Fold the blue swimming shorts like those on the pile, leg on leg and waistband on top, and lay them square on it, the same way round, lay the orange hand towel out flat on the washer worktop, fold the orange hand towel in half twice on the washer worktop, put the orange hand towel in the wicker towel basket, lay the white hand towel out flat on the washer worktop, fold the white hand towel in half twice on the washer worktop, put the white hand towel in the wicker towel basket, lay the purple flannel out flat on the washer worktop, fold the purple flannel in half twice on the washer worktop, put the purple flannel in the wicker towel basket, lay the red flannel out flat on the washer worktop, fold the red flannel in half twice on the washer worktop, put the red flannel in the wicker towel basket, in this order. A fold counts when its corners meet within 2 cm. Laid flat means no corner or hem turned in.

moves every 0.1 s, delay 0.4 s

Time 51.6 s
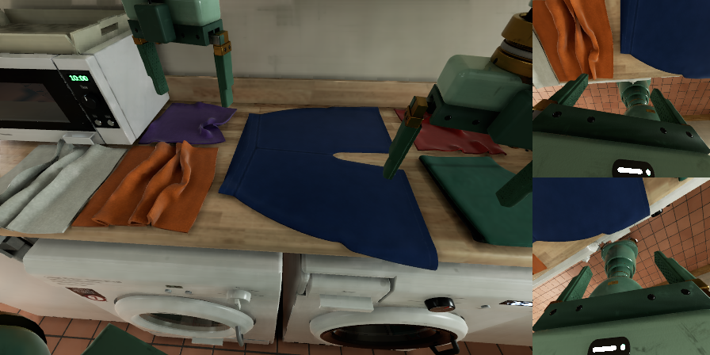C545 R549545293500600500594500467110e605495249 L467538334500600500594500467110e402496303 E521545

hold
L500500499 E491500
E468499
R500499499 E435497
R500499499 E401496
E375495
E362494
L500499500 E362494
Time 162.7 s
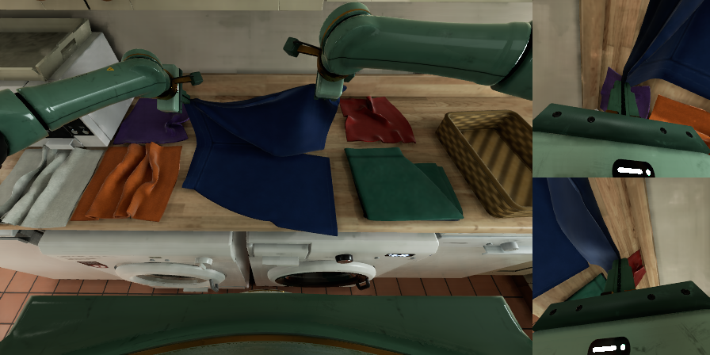C556 R529578374503576564510436576002e591531305 L434605393504576564496564424003e395550296 E500556

hold
hold
hold
hold
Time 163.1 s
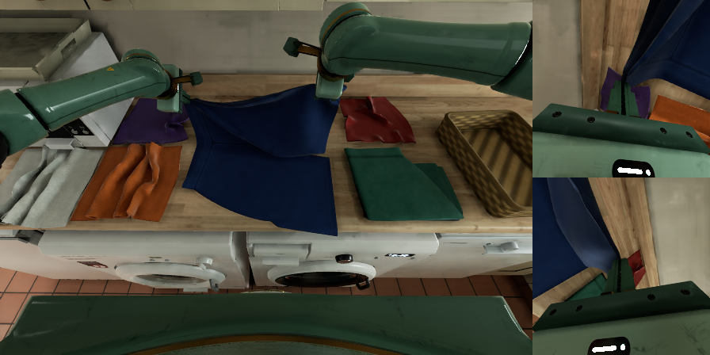C556 R529578374503576564510436576002e591531305 L434605393504576564496564424003e395550296 E500556

hold
hold
hold
hold
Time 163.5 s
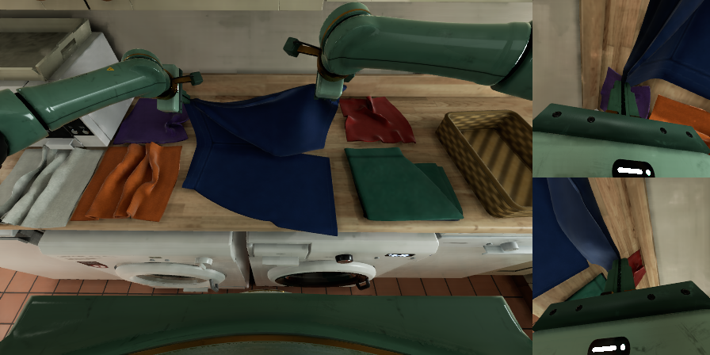C556 R529578374503576564510436576002e591531305 L434605393504576564496564424003e395550296 E500556

hold
hold
hold
hold
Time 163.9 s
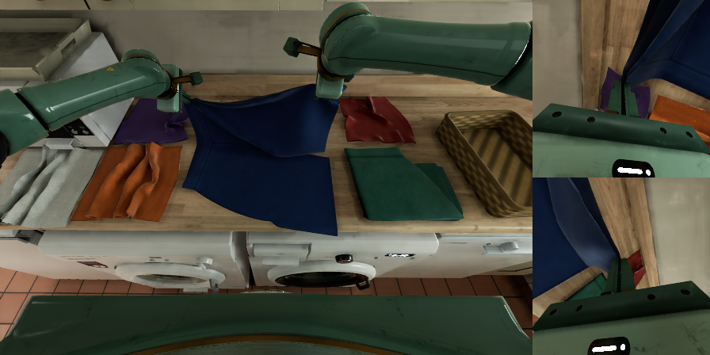C556 R529578374503576564510436576002e591531305 L434605393504576564496564424003e395550296 E500556

hold
hold
hold
L500500499
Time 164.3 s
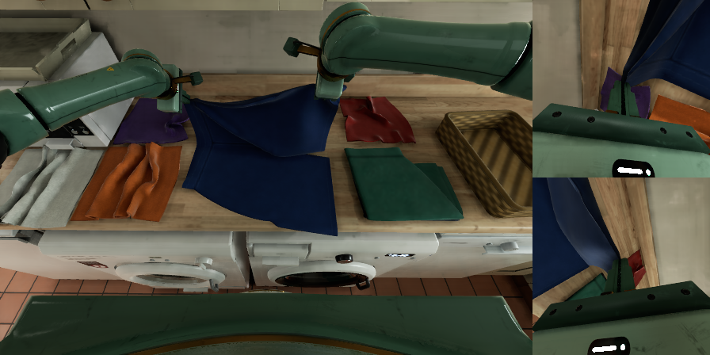C556 R529578374503576564510436576002e591531305 L434605393504576564496564424003e395550296 E500556

R501496500 L500499497
R503493500 L500499494
R504491500501500500500 L499498492
R504489500 L500498490
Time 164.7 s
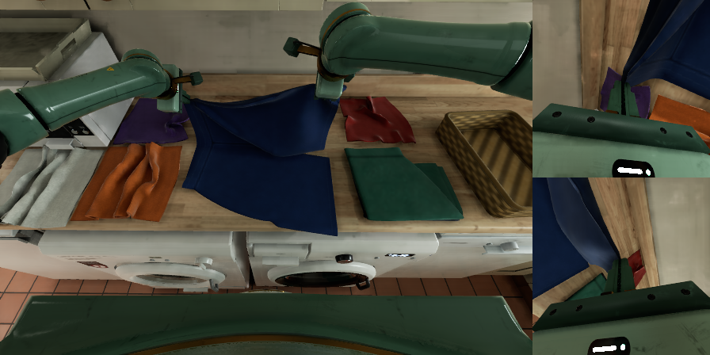C556 R529578374503576564510436576002e591531305 L434605393504576564496564424003e395550296 E500556

R504489500502500500500e503491498 L500498491
R503491500e503492498 L500499493
R502493500e503496498 L500499494
R502495500 L500500496
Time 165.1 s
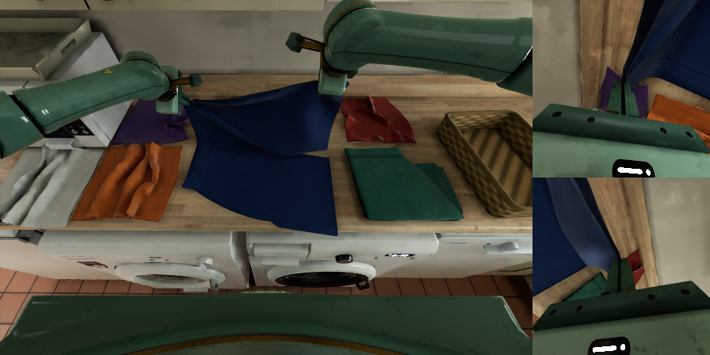C556 R531575374503576565509435576002e592530305 L434604390504576564496565424003e393550295 E500556

L500499498
hold
hold
hold
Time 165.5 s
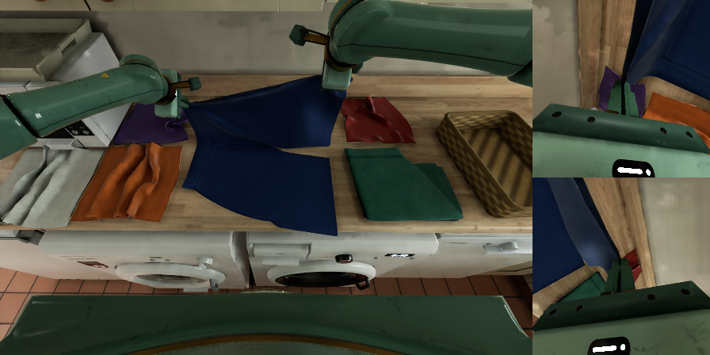C556 R532573374503575566509434575002e593528304 L434605387504576564496565424003e391550294 E500556

hold
hold
hold
hold
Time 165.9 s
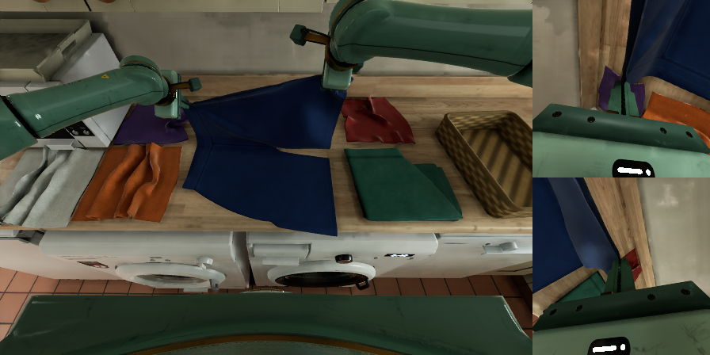C556 R532573374503575566509434575002e593528304 L434605387504576564496564424003e391550294 E500556

hold
hold
hold
hold
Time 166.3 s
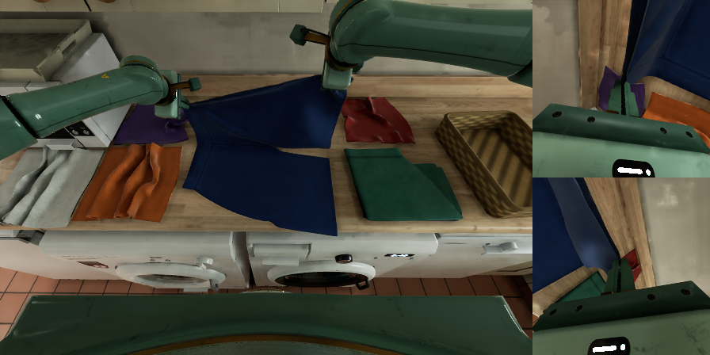C556 R532573374503575566509434575002e593528304 L434605387504576564496564424003e391550294 E500556

hold
hold
hold
hold
hold
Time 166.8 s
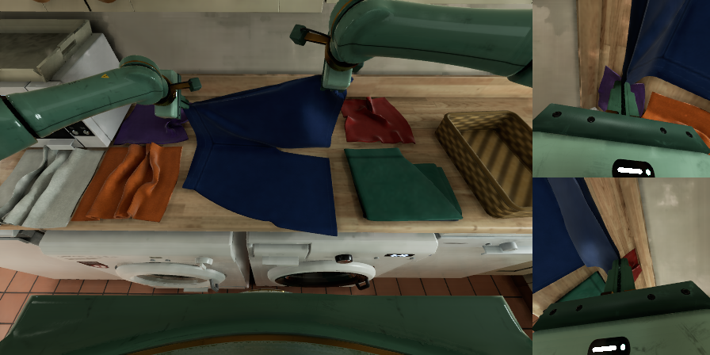C556 R532573374503575566509434575002e593528304 L434605387504576564496564424003e391550294 E500556

hold
R500502499 L500502497
R500506499 L499506495
R500509499 L499509494
R500511499 L499510493
R500512499 L499511492
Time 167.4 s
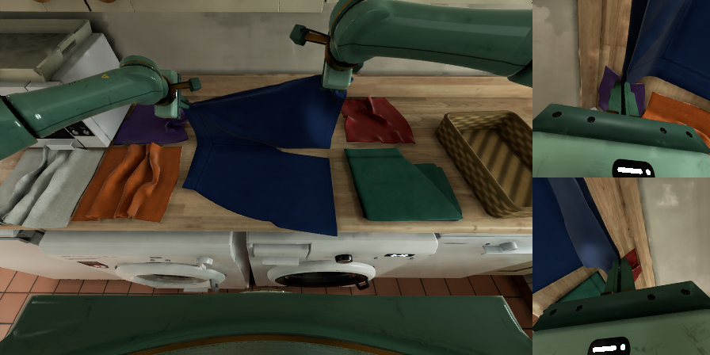C556 R532573374503575566509434575002e593528304 L434605387504576564496565424003e391551293 E500556

R501512499 L499511492
R500512499 L499512492
R500512498 L499512492501500500500
R500512497 L500511492
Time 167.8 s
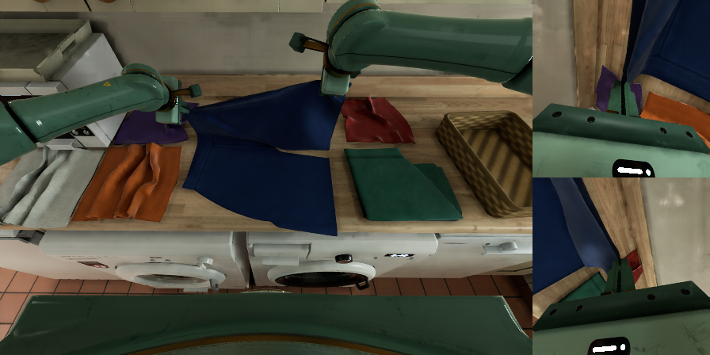C556 R532577374503575566509434575002e593531304 L434609385504576564496565424003e390553292 E500556

R500512495 L500511492501500500500
R500510495 L499509493
R500509496 L499508494501500500500
R500507496 L500506496
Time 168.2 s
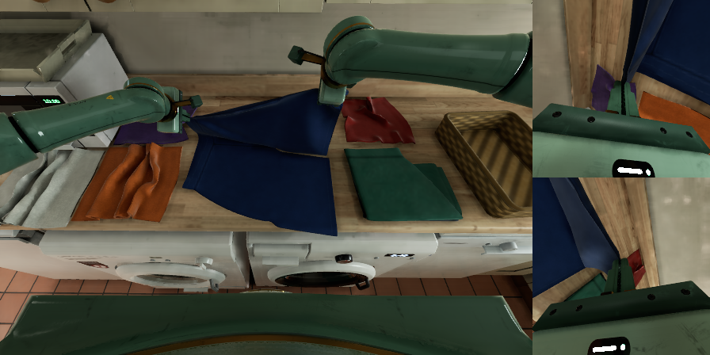C556 R532583374503575566510434575002e593534304 L434614381504576565496565424003e389555290 E500556

R500504497 L500504497
L500502498
R500500499 L500501499
hold
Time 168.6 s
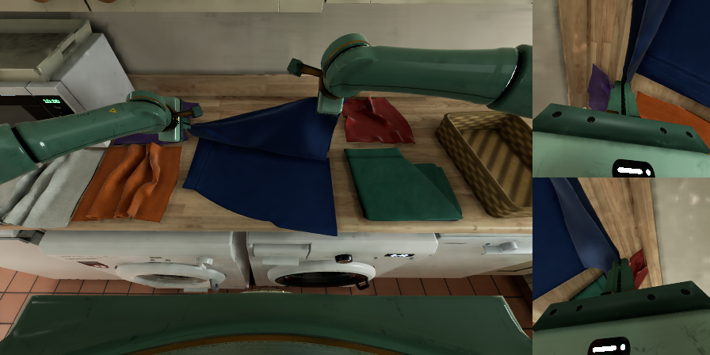C556 R532587372503575566510434575002e593536304 L434618379504575566496566425003e388557288 E500556

hold
hold
hold
L500499499
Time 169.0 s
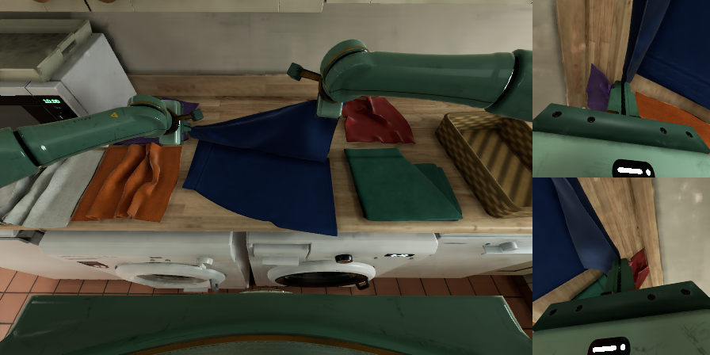C556 R532588372503575566510434575002e593536304 L434619378504575566496566425003e388558288 E500556

hold
hold
hold
hold
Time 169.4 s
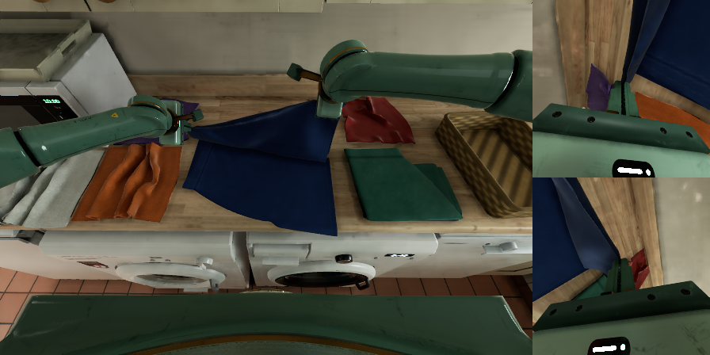C556 R532588372503575566510434575002e593536304 L434619378504575566496566425003e388558288 E500556

hold
hold
hold
hold
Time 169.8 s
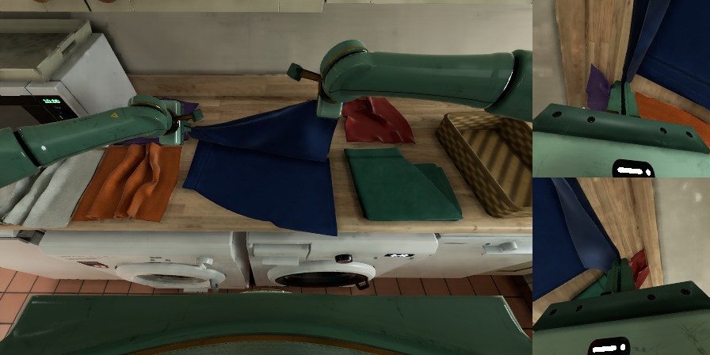C556 R532588372503575566510434575002e593536304 L434619378504575566496566425003e388558288 E500556

hold
R501495502502500499500 L500496501
R501490504503500499500 L500492503
R501487507504500500500 L500488505
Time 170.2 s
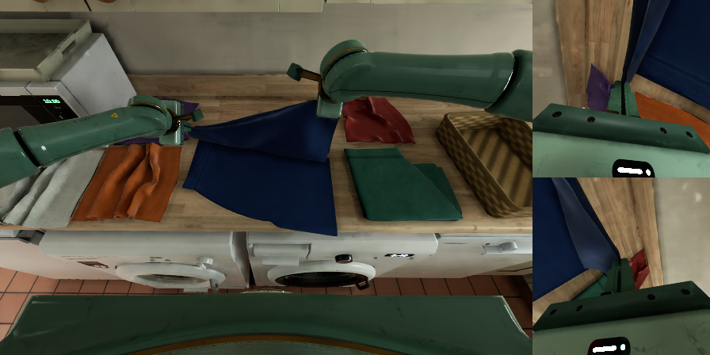C556 R532588372503575566510434575002e593536304 L434619378504575566496566425003e388558288 E500556

R501487509505500500500 L500488506
R502491511505500499500 L500491507
R502495513505500499500 L500494508501500500500
R502498516505500500500 L500496509
R502498517505500500500 L500497510502500500500
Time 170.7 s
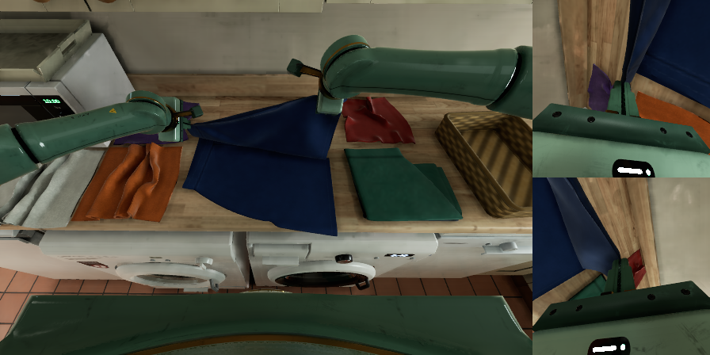C556 R532584374504572569509431572002e593535304 L434616380504575566496566425003e388556289 E500556

R502498517505500500500 L500497510
R502498516505500500500 L501498508502499500500
R502499512504500500500 L500499505
R501500505 L500500502501500500500
